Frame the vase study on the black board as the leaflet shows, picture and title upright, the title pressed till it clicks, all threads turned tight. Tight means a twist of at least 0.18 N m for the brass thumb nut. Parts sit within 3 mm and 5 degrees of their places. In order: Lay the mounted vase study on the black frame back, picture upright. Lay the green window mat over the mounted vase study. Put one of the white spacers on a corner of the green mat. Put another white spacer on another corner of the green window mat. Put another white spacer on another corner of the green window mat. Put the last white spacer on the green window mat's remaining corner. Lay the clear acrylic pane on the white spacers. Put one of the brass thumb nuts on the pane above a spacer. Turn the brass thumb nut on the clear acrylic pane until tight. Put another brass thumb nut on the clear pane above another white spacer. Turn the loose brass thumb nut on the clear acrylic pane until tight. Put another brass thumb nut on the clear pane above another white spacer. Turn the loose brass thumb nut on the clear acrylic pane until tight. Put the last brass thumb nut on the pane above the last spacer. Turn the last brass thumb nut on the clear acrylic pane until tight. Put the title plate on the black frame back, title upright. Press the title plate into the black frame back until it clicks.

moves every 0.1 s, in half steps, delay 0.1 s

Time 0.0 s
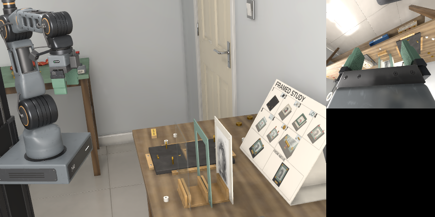C519 R419589562500600500513500599094e364547626

hold
R500494500
R500480500e500482500
R500464500e500464500
R500456500e500456500
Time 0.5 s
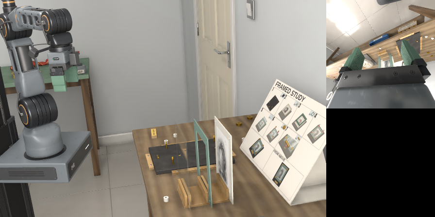C519 R419584562500600500513500599094e364543626

R500452500e500458500
R500454500e500460500
R500464500e500460500
R500478500e500464500
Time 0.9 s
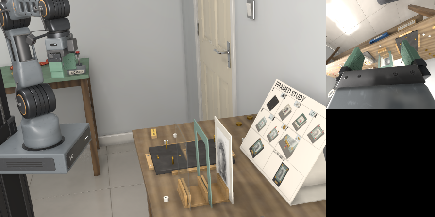C519 R419574562500600500513500599094e364534626

hold
hold
hold
hold
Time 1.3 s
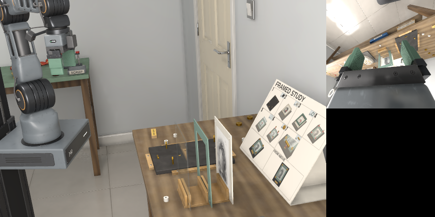C519 R419574562500600500513500599094e364532626

hold
B503500497
B514500487
B530499472
R507502497 B543498458
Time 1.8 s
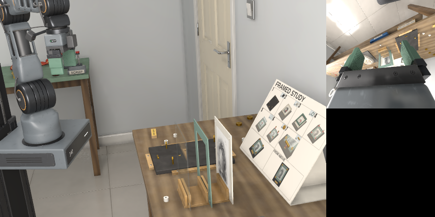C519 R421574560500600500515500599094e371532625

B550498452
R499500498 B551498454
B545498459
B533499469
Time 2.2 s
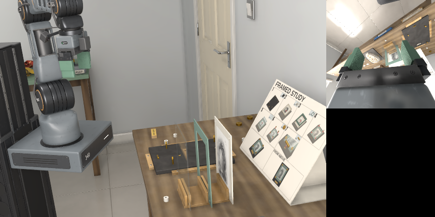C519 R434574547500600500529500596094e393532619

B518499485
R497498502 B510500503
B517500522
B532501538
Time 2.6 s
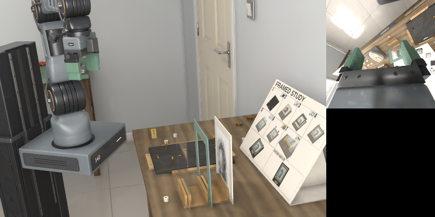C519 R440574543500600500532500595094e401532617

B542502548
B542502546
B532501535
B516500516
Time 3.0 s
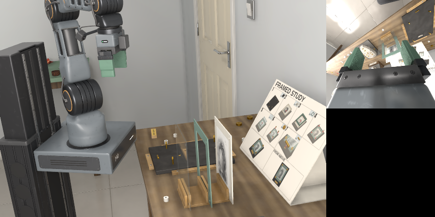C519 R468574546499600500518500598094e416532613

hold
hold
hold
hold
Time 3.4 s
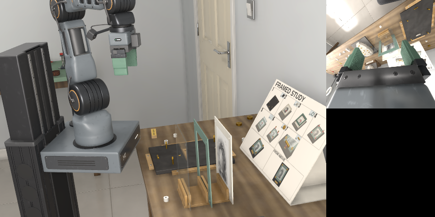C519 R468574546500600500518500598094e417532613

hold
hold
hold
R509512509493492499460
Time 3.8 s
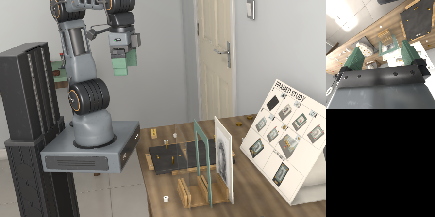C519 R468574546500600500518500598094e417532613

R520528520484480498460
R534546535471466500460
R547562547461454502500
R553572553456448505460
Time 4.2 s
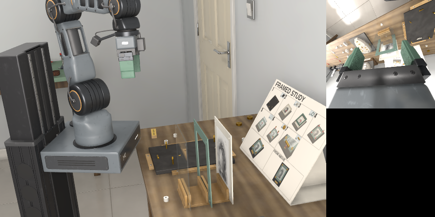C519 R475584553502598480494520598083e407534615

R556576556453446508460
R558576560451446513464
R558576560451446518500
R560576554452450524500
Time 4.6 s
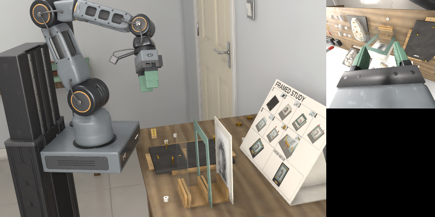C519 R486599564507587451459547578052e403534603

R561576547449454528500
R563576533449456532500
R565574519448460535500
R568574509445464538500
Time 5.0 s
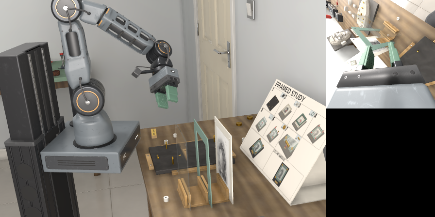C519 R500615573512564424426557536038e433531601

R571574503443468543500
R570574499444474545500
R570574499444480547500
R568570500444484547500
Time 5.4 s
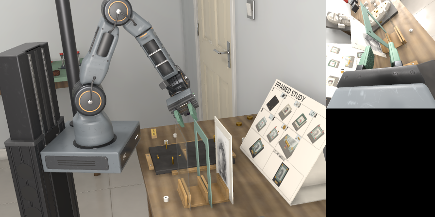C519 R517633575515527405405530494038e471545612

R562564501449488543500
R545550502460494533500
R529534500475496522500
R514516498487498510500
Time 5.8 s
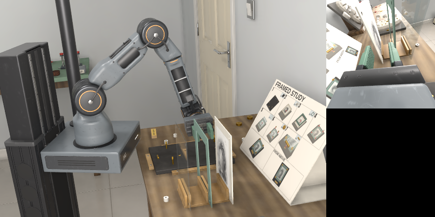C519 R527645575517502402401501483038e489565616

hold
hold
hold
hold
hold
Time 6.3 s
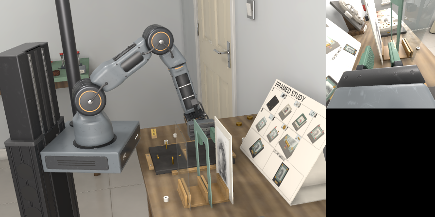C519 R528645575517500401401500483038e490566616

hold
R507500492
R514500483
R519502469
R522502461499500498500
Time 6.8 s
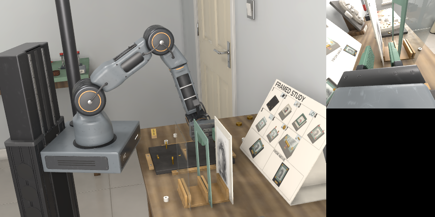C519 R531645571517500401401500483038e491567614

R519502459
R512502464
R506500473
R503500483
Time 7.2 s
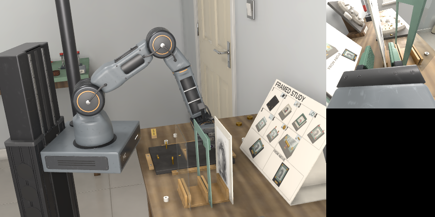C519 R534646563517499401401501483038e493568608

R501500493
hold
hold
R500500500500500500462
hold
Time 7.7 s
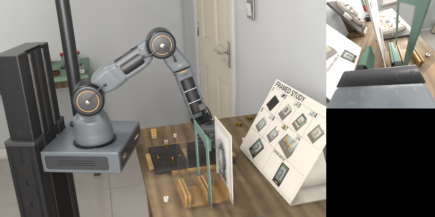C519 R534646563517499401401501483038e493568608

hold
hold
hold
hold
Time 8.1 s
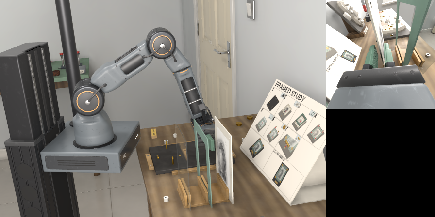C519 R534646563517499401401501483004e493568608

hold
hold
hold
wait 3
R500486500
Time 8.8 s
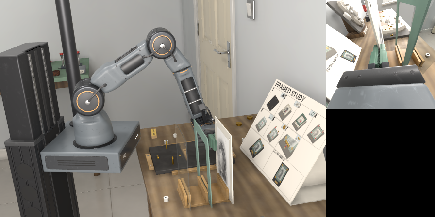C519 R534646563517499401401501483002e493568608

R500472500
R499452503
R498438510
R493440534
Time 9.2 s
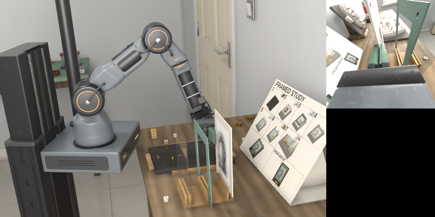C519 R533634564517500401401501483002e487560608

R490450560
R487464587
R483474604
R481482609499500503500
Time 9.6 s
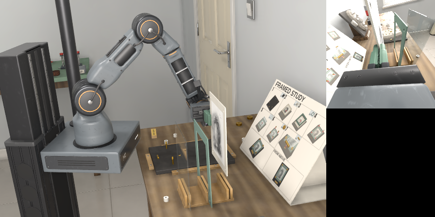C519 R530627585517500402402501483002e480555617

R480488606500500509500
R481500594498500525500
R483512578495500542500
R485526564494498560500
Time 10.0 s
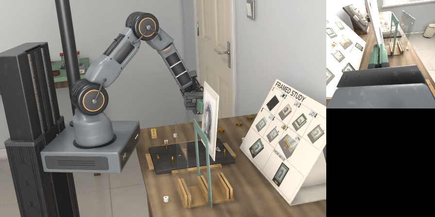C519 R525628604517502402404476483002e477555628

R486534557495498570500
R484536553494496575500
R484538551493494576500
R484538551494494575500
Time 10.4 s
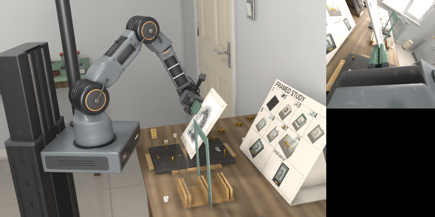C519 R522635615518507402428433483002e476560636

R485536550494494575500
R485536550494492575500
R485538550494492573500
R487544543496492563500
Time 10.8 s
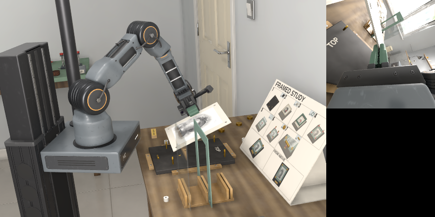C519 R519643626517512402477404484002e476566644

R491550533496494550500
R495546518498496529500
R497538508499498512500
R499520503
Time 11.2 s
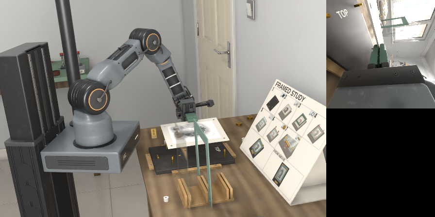C519 R517653631517514402502401486002e477574649

R500506500
R499500498500500500500
hold
R500498500
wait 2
R502518504496500500500
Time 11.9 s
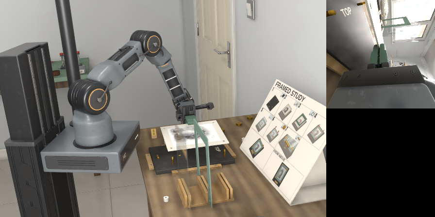C519 R517654631517514402502401486002e477574649

R503536507493500499500
R504540505492500497500
R502534499
R499524498
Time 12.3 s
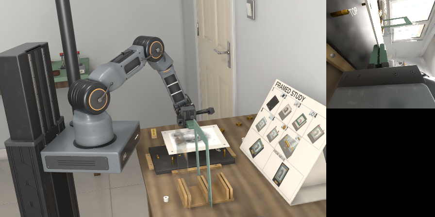C519 R518662632517510402501400490002e480583652

R500516500
R499510503
R497508503
R496510502
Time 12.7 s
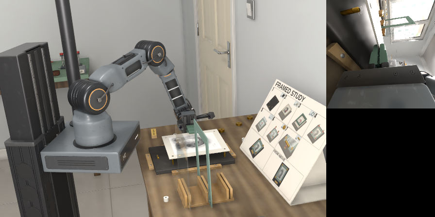C519 R518665632517510402501400490002e480586652

R500512500
R502508499
R502504499
R500504500503500501500
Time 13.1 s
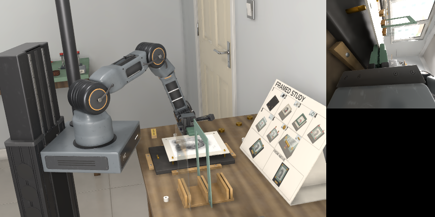C519 R518667632517510402501400490002e481587653

R499506503507500501500
R498508501510500502500
R498508501510500502500
R500506500
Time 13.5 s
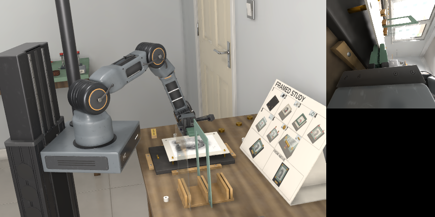C519 R518668632517513402501401487002e480587653

hold
hold
R501500502502500504500
R501500502499500503500
R500500500
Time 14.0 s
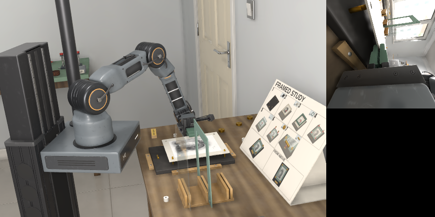C519 R518668633517512402500401488002e481587653

R497500499
R499500498
R504502500
R503502501
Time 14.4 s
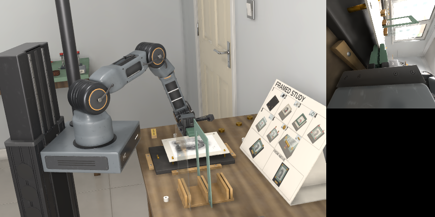C519 R518667633517511402501401489002e481587653

R498502501
R497498499
hold
hold
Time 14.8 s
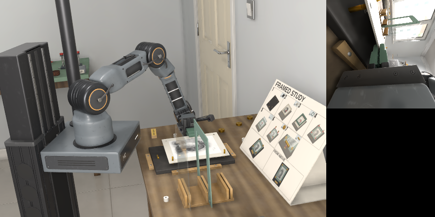C519 R517668632517513402502401487002e480587653

R501498502
R501500502503500501500
R501504502504500500500
hold
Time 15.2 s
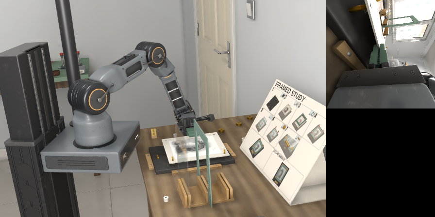C519 R518668632517514402502401486002e480586652

hold
hold
R499502503514500502510
R499506503526500504507
R499512503531500506500
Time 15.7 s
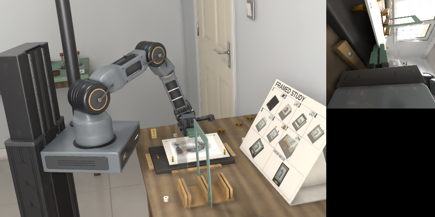C519 R518668632517521404503402480003e480583651

R500516504533500505500
R499516507521500504500
R498504510
R497500517503500501500
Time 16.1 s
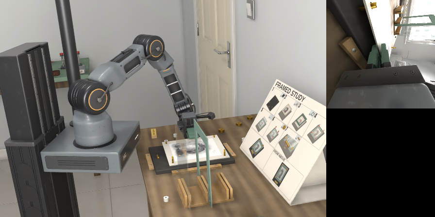C519 R517671633516537408506407463008e479579650

R496498521
R495490524
R497484523
R498488514
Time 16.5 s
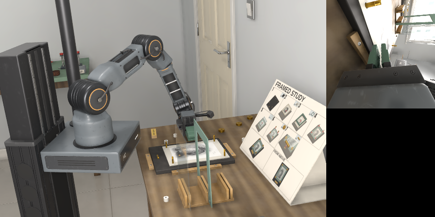C519 R517669638516538409506407463008e477578652

hold
hold
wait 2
R499482503500500500530
R499464503501502497500
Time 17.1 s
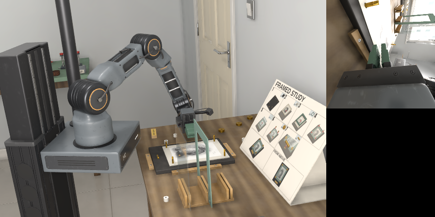C519 R516668639516538409506407463008e477577652

R499448492499504487500
R498440472497508475500
R495450441496514458500
R495466412494520443500
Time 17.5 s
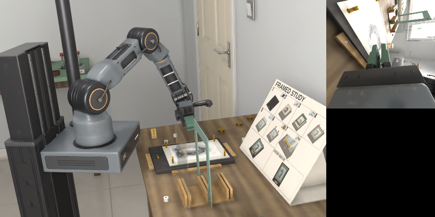C519 R516657635517535408491407463014e474568647

R497478396494522433500
R496482390493520426500
R495484388495518426500
R495484388495514426500
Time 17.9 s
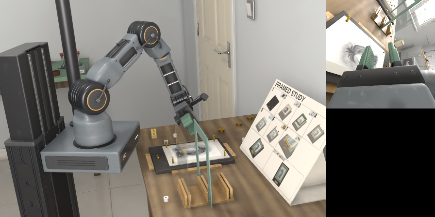C519 R515651609517521404435429473038e479563637

R495484388494512424500
R494484391494510424500
R495484392493508426500
R496486403495506434500
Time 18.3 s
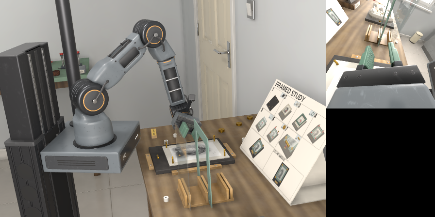C519 R514648588518508402407469480038e485562625

R498490427497502449500
R497492451498500466500
R498496477499500483500
hold
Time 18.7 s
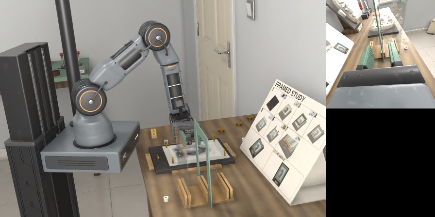C519 R514646573518500402402502482038e487563617

hold
hold
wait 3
R504500489
R507500477
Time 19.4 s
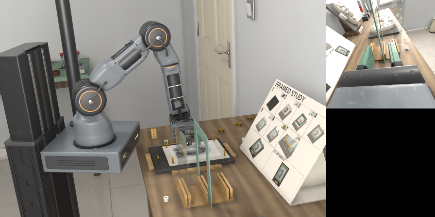C519 R514646573518500402402502482038e488563616

R510500465
R512500459
R510500458499500498500
R507500462
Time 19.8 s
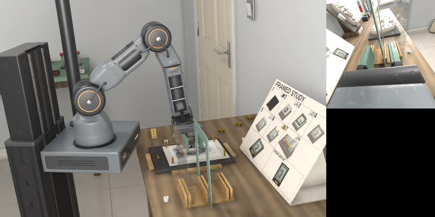C519 R517646564517500402402503483038e489563610

R506500473
R503500483
hold
hold
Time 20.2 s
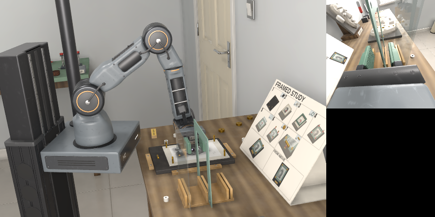C519 R517646560517499402402503483038e490563606

R500500500
hold
R500500500500500500462
hold
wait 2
